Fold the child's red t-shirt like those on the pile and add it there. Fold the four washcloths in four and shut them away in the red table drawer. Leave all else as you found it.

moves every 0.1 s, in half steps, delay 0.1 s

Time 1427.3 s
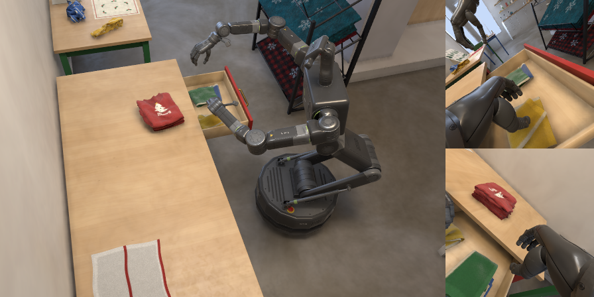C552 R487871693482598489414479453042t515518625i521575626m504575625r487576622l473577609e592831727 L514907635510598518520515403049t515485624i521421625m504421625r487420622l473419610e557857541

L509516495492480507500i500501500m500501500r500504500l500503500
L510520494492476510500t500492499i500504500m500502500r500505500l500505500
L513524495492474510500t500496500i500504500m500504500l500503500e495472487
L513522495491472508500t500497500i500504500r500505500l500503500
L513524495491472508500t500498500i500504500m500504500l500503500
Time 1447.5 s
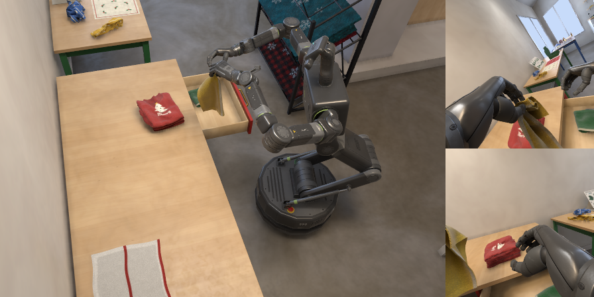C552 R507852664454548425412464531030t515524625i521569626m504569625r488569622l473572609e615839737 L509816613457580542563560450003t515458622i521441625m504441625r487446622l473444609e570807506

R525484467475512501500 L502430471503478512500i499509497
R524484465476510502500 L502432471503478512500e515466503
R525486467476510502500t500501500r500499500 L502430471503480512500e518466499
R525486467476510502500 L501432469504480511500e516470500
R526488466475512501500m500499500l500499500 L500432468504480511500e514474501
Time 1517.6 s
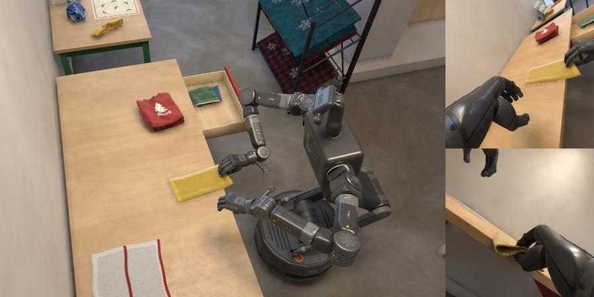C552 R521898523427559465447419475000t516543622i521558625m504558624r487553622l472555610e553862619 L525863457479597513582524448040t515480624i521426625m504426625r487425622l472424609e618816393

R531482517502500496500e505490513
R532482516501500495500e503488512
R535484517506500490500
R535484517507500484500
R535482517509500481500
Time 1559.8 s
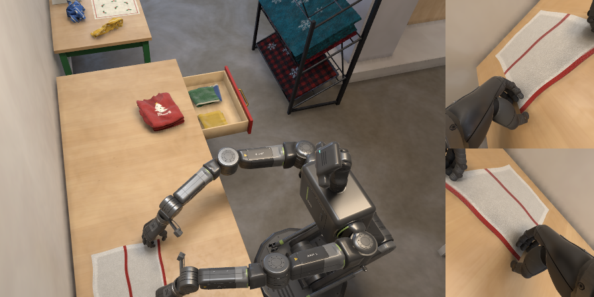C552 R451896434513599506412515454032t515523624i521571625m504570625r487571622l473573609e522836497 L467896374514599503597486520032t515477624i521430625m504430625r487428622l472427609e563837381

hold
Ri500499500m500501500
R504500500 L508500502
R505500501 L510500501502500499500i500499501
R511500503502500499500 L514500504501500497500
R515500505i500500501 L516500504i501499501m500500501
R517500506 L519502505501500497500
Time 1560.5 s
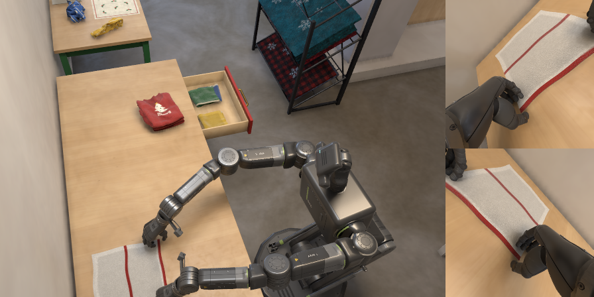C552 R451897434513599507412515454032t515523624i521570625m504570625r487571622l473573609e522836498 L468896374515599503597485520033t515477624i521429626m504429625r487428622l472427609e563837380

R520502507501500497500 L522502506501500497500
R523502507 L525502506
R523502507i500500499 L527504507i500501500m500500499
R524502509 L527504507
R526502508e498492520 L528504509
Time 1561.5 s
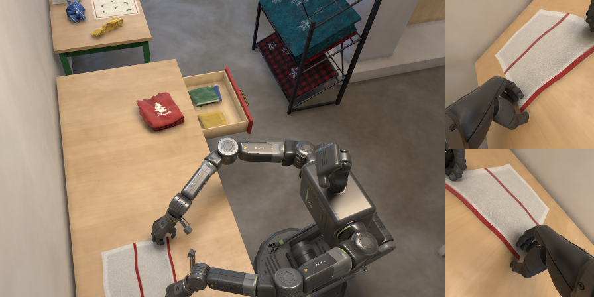C552 R462896437514599507413516454033t515523624i521571625m504571625r487571622l473573609e521833510 L479896378516599503597484520032t515477624i521430625m504429625r487428622l472427609e571828362

R534500510 L536502509
R536500509 L538500510i499500501m500500501
R534500510m500500501 L538502510e517480481
R536500509 L540502509
R538500510i501500501 L543502510
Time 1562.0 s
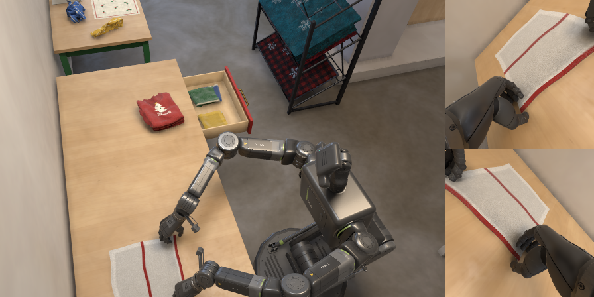C552 R468896439514599507413516454032t515523624i521570625m504571625r487571622l473573609e521832515 L486896380515599503597484520032t515477624i521429626m504429625r487428622l472427609e574824357

R541502511m499500500 L545502510
R542502513e503490521 L545502510
R542502513 L545502510i501500500
R544502512m500501500 L547502512m499500500
R547502512 L549502513
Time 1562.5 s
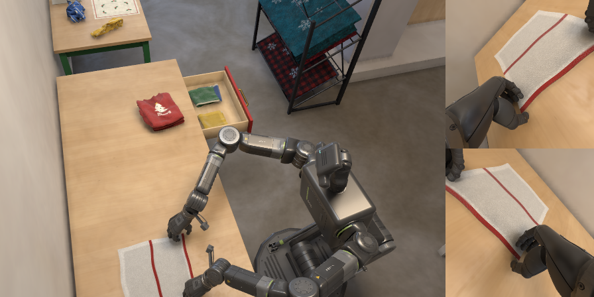C552 R478896441514599507412515454032t515523624i522571626m503570625r487571622l473573609e522829523 L496896383515599503597484520032t515477624i521429626m504429626r487428622l472427609e580819351

R548502514 L552502514e520482483
R549502513i499499499 L554502513e522482482
R549502513 L554502513i500501499e522484482
R547502512 L549502513m501500499e519490484
R538500510m501500500 L541502511e513492490
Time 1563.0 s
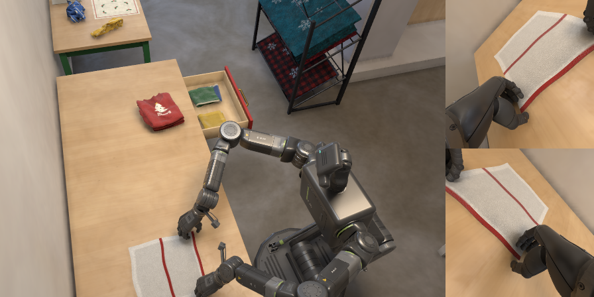C552 R489897444514599507412516454032t515523624i521570625m504571625r487571622l473573609e524828528 L508896386515599503597484520032t515477624i521430625m503430625r487428622l472427609e585815347

R527500507i500501500 L529502506
hold
L507500500
Li500499501m500499501
Ri500500501
B499500500
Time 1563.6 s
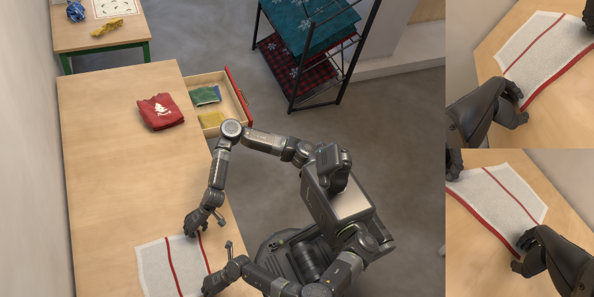C552 R493897445514599507413516454033t515523624i521570625m504571625r487571622l473573609e524828530 L512897387516599503597484520032t515477624i521430625m504430625r487428622l472427609e587814346

B491500500
B477500500
Ri501500500m499500500 B461500500
L516502504 B449500500
Rm499500501 B443500500
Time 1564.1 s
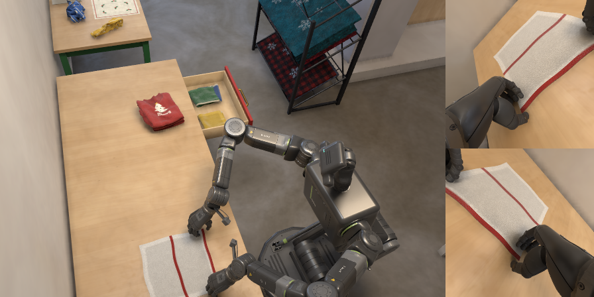C552 R500896448514599507413516454033t515523624i521571626m504571625r487571622l473573609e532828533 L519896389516599503597484520033t515477624i521429625m504429625r487428622l472427609e595813349

Lm499500500 B446500500
Li500501500 B454500500
Rm501500499 B467500500
B483500500
Ri499500500 Lm501500500
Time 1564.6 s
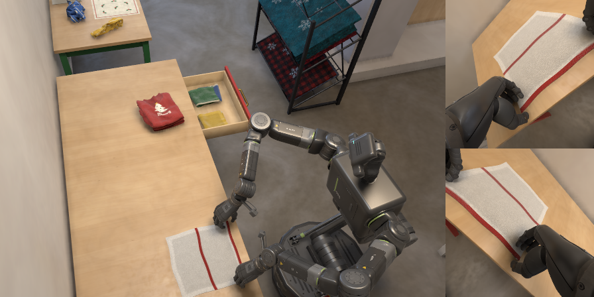C552 R526896458514599507413516454033t515523624i522571626m504571626r487571622l473573609e556828541 L545896399516599503597484520033t515477624i521429626m503429625r487428622l472427609e619814358

hold
hold
hold
Ri500504500 Li500495501
R504500502i500504500m499501501
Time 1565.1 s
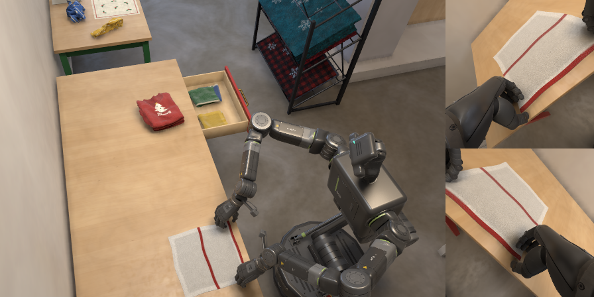C552 R526897457515599507413516454031t515523624i521568625m504570625r487571622l473573609e557828542 L545897399516599503597484520030t515477624i521433625m504431625r487428622l472427609e620814358

Li500495501
Ri500503501
hold
Rm500501501 Li500495501m499499501
R502498499 L502498499500500500500
R508498502500500500500i501503501 L505498501i500495500
R517500506499500503500 L515500505501500502500i500495500m500499500
R524500509 L522502506499500503500
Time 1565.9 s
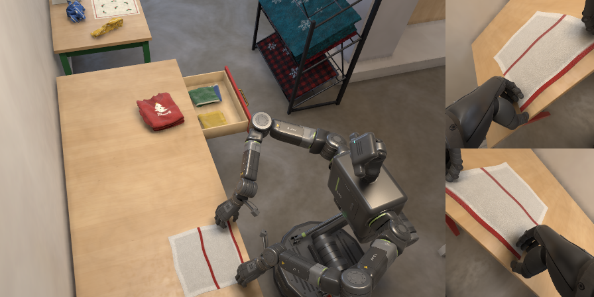C552 R526896458514599507413516454033t515523624i521571626m504571626r487571622l473573609e557828542 L545896399516599503597484520033t515477624i521429626m503429626r487429622l472427609e620813358

R527502510m501500500 L525502506
R523504507500500500500 L522504506498500501500
R520504507499500503500i500499499 L516504504499498503500i500501500
R515506505496500509500 L515506503498498508500i500502500
R515508505491500517500i500498499 L514508501497500518500i500500501m501501500
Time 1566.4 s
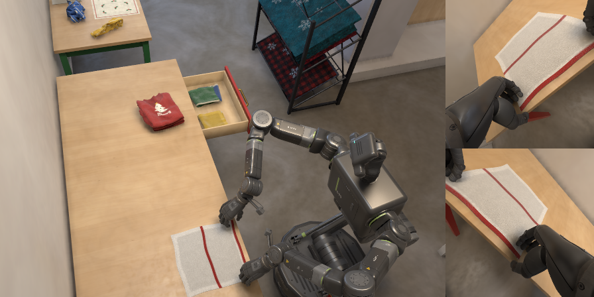C552 R531896459511599506412513454034t515523624i521573626m504571626r487571622l473573609e558828546 L549896401512599502597488520035t515477624i521425625m504428626r487428622l472427609e623813356

R512508505488500523500 L514508501495500526500t500499500i500501500r500502500l500502500
R512508505487500526500i499498500 L513510502494500529500t500494499i500503499m500502499r500504500l500504500e512520484
R512510505486500527500m499499499 L513510502494500529500t500501500i500505499m500501499r500500499l500499500e510524485
R511510503486500527500i499499500 L511510503494500529500t500501500i500502500m500501500r500499500l500499500e506532487
R511510503485500525500t500502500r500496500l500496500 L511510503494500529500t500501500i500500501r500501500l500501500e509534483
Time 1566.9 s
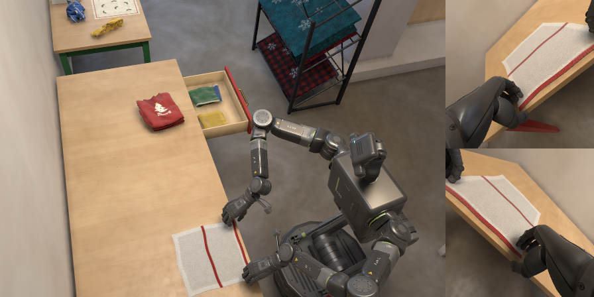C552 R532898460493600497412492454033t515523624i521571625m504571625r487571622l473573609e560832550 L550898401492600498598508520031t515474624i521427625m504430625r487431622l472429609e625816353

R509510504485500525500t500500501m500500501r500498500l500498500 L511512503494500529500t500494499i500501500m500501500r500503500l500503500
R509510504486500527500t500503500i501499500r500497500l500497500 L511512503494500529500t500501500m500500501r500499500l500499500
R509512504486500527500t499500500i501500500r500501500l500501500e507534512 L509512504495500531500t500502501i500502500r500498500l500498500
R509510504486500527500i500499500m500499500r500502500l500502500 L509510504497500530500i500503500m500501500
R509510504486500527500t499500500i500499500r500501500l500501500 L508510502496500528500t500501500i500502500r500501500l500501500
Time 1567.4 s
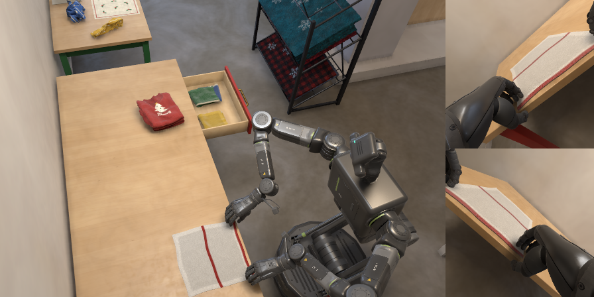C552 R533899460470594485416467456031t515525624i521571625m504572625r487568622l473570609e562840555 L551899401467594492592534519032t515475624i521428625m504429625r487430622l472428609e627826349

R510508501486500524500t500502500m500499500r500497500l500497500 L509508504495500526500t500497500r500504500l500504500
R511506503489500520500t501508498i500497499m500497499 L511506503495500524500t501492498i500504499m500503499r500505500l500505500
R511504503489498518500t501501500i500497500m500496500r500499500l500499500 L512504505497500523500t500498500i500504500m500503500r500501500l500501500
R511504503491498519500t501503500i500498500m500498500r500499500l500499500 L512504505497500523500t500497500m500501500r500502500l500502500
R511504503489500520500t500497501i500501500 L512504505496500521500t499503501i500501500r500499500l500499500
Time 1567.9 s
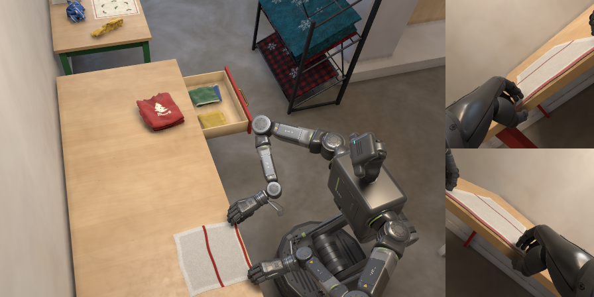C552 R534901461453585475425447461026t515529623i521570625m504571625r487567622l473569609e564848557 L552901401448584489583554517026t516471624i521430625m504430625r487434622l472432609e628836348

R513504502489500520500t500501500i500496500m500495499l500498500e503524498 L512504505496500521500t500499500i500504499m500505500r500501500l500501500e506542499
R511502503488500519500t500503499i500498499m500498499r500498500l500497500 L509504504496500521500m500505500e507546500
R511502503489500518500t500499500i500500501m500499500r500499500l500499500 L509502504495500524500t500498500i500506500m500505500r500502500l500502500e506540499
R511502503491500519500t500501500i500496500m500495500r500498500l500499500 L511502503494502522500t500497500i500502500m500501500r500503500l500503500e508540502
R510502501491500519500t500502500i500496500m500496500r500498500l500498500 L509502504496502521500t500492498i500504499m500502499r500504500l500504500e513546499
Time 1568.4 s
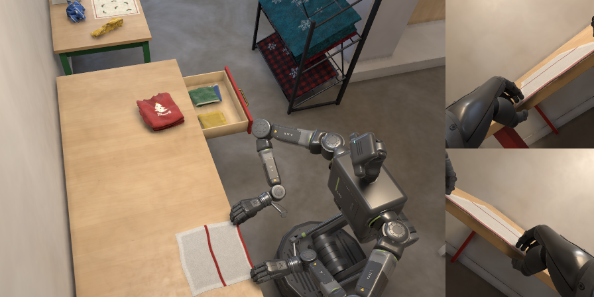C552 R536901461440573468435432466024t515529624i521568625m504568625r487565622l473567609e565854557 L554901402433573486572568515024t515471624i521433625m504433626r487434622l472432609e629845348

R508502502491500519500i500494500m500495500 L508502502496500521500t500498500i500504499m500504499r500502500l501502500e513546502
R505502501489500518500i500498500m500499500r500496500l500496500 L507502500497500523500t500498499m500502499r500503500l501503500
R504500500492500514500t499498501i500499500r500499500l500499500 L505500501496500516500t500504501i500499500m500500501r500501500l500501500
Rt499502501i500495500m500495500r500498500l500498500 L503500501498500508500t500499501i500504500m500504500r500502500l500502500
R503496501t500503501m500494500r500498500 L501496502
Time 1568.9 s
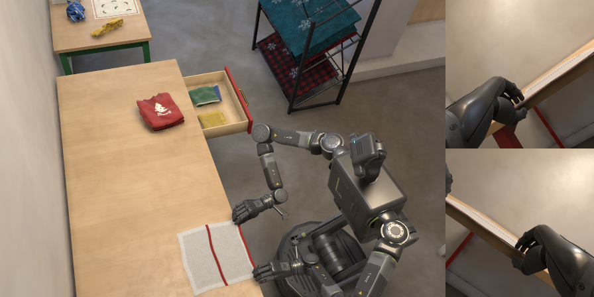C552 R537901461429560463447420472020t515530624i521565626m504565626r487562622l473564609e566860556 L555902403422560484559580512019t515468624i521435625m504435625r487439622l472437609e631855349

Rt500503499i500497499m501498499r500496500l500496500 L501494502t500496500m500506500r500502500l500502500
R501496502502500499500t500502500i500496499m501497499l500496500 L501494502t500497500i500506500m500505500r500502500l500502500
R500494500t500504499i500495499m500497499r500496500l500496500 Lt500494498i500504499m500502499r500504500l500504500
Rt501510497i500493498m500495499r500496500l500496500 L502494499502500499500t500501500i500502500m500502499r500501500l500502500
R502494499t500502500i500497500m500497500r500498500l500499500 L503494501t499500500i500502499r500503500l500502500
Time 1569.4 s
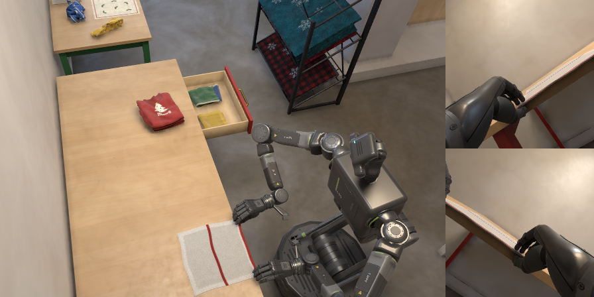C552 R537901461429560463447420472010t515535624i521559625m504560625r487557622l473559609e566859556 L555901403421560484558580512008t515463624i521440626m504440625r487442622l472441609e631854348

R504494500t500502501i500495500m500495500r500494500l500495500 L503492501t500494498i499506498m500504499r500504500l500503500
R505494501l500495500 L504494502t502484495i499510497m500505499
R505494501t500503501i500494500m500495500r500494500l500494500 L505494501t502481493i499511497m500505498
Rt500505500i500494500m500494500r500495500l500495500 Ll500501500
Rt500507499i500493499m500494499 L502500499499500498500t502486494i500512496m500503499r500501500l500502500
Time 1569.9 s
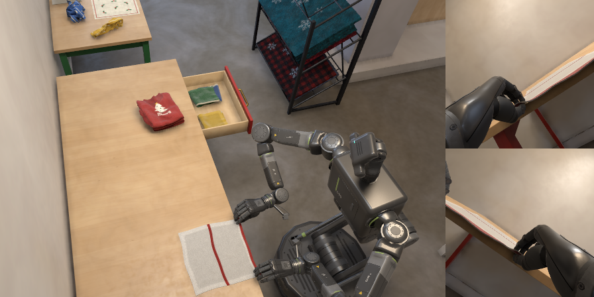C552 R538900461429560463447420472002t515538625i521554626m504556626r487549622l473552610e566859556 L555899403421560484559580513000t515457622i521442625m504445624r487446622l472444609e632854348

Rt500508499i500493498m500492499 Lt502486494m500503499
Rt500508498i499495498m500496498 Lr500502500
Rt501516495i498491497m501493497 Li499513495m501503499l500501500
Rt502524490i498486495m501491495
Rt502523491r501498498 Lt501485494
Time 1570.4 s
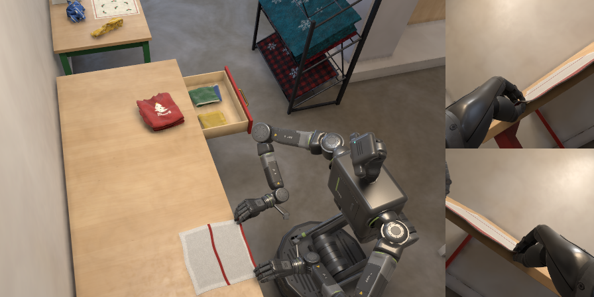C552 R538899461429560463447420472000t515539626i521552626m504555627r487547622l473549610e566859556 L555899403422560484559580512000t516457622i522442626m504446624r487448622l472446609e632854348

Rt502520493i499488496m501491496r501498499
Rt502521492i498488495
R500500500t502522491i498488495 L503500501l500501500
R500494500502500496500t502524491i498488495m501490495 L502494499501500497500i499514495m500503499
R497484499503500494500t502525490i498487495r500500499 L500486500501500495500r500501500
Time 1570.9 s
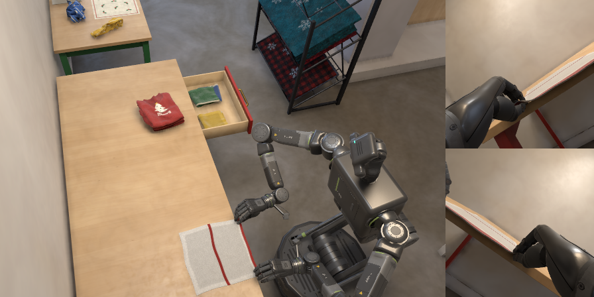C552 R537899461429560463447420472000t515539626i522550625m504554627r488545621l473549610e566859556 L555899403422560484559580512000t516456622i522442626m505446624r487449622l472447609e632854348

R496474498504498491500t502526489 L497474499501502490500
R495464496504498491500t503527489i498487494m500490495 L497466499501502490500e502464492
R494460497504498491500 L496460498501502490500e502458492
R494460497504500491500 L496460498503500489500m500503499
R494462497506500490500r500501500 L495460499503500489500
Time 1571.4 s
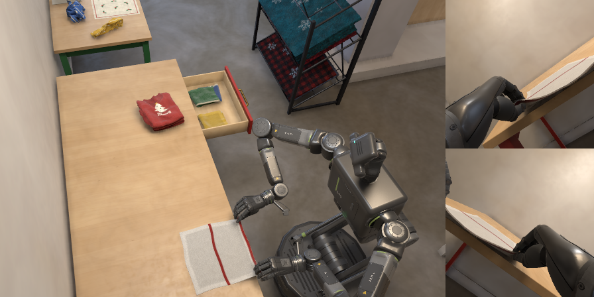C552 R536893461434566464441425469000t515541625i522552626m504551626r488545620l473549610e566854558 L554893403427566486565575513000t516456622i522443625m505446624r487450622l472447609e632847346

R494464497507500492500m501493497e494466501 L496464500503502489500
R495468499505498493500 L497470499502502492500
R499478498 L499478498500500493500
R500488500501500497500 L500488500
L501494502500500500500
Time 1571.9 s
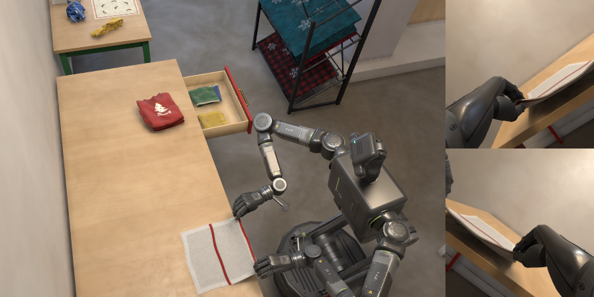C552 R535886460439572466437430466000t516541625i522552626m504551626r488546620l473549610e565847560 L553886402432572487571569514000t516456623i522443625m504447624r487450622l472447609e634840345

hold
hold
L502498499
hold
hold
L499498498
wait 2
